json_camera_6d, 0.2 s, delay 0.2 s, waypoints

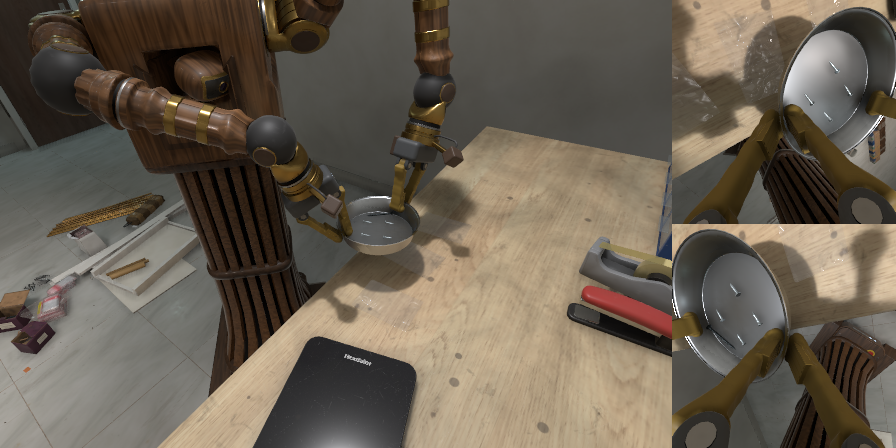R 8 12 644, 47 61 63, -83 55 9, 4. L 123 -38 696, -23 92 32, -63 11 -77, 3. Camera 499, -6 -79 -61
{"right": {"position": [0.008, 0.012, 0.644], "rotation": [0.297, 0.568, -0.768, -0.829, 0.552, 0.088], "gripper": 0.004}, "left": {"position": [0.123, -0.038, 0.696], "rotation": [0.740, 0.377, -0.557, -0.633, 0.108, -0.767], "gripper": 0.003}}

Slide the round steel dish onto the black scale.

{"right": {"position": [0.008, 0.012, 0.643], "rotation": [0.298, 0.565, -0.770, -0.832, 0.548, 0.081], "gripper": 0.024}, "left": {"position": [0.123, -0.039, 0.697], "rotation": [0.733, 0.378, -0.566, -0.641, 0.106, -0.760], "gripper": 0.000}}
